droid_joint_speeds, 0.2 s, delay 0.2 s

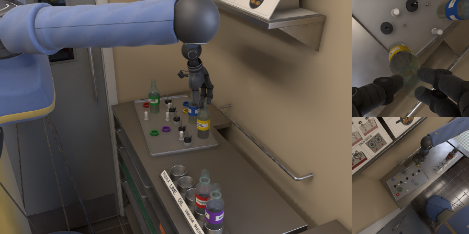R joints 101 39 -113 114 -62 -12 123, 761 -145 232, 27 11 -96, 73 63 28, 15, tips 0 -20 176, 15 18 177, -15 17 177. Torso joints 902. Base. Camera 197 -1327 919, 30 81 -50, 94 -35 0

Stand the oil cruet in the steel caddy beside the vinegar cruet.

[0.14, 0.42, -0.10, 0.25, -0.04, 0.06, -0.19, 1.00, 0.000, 0.000, 0.000, 0.000, 0.000, 0.000, 0.000, 0.000, 0.000, -0.003, 0.000, 0.000, 0.00]
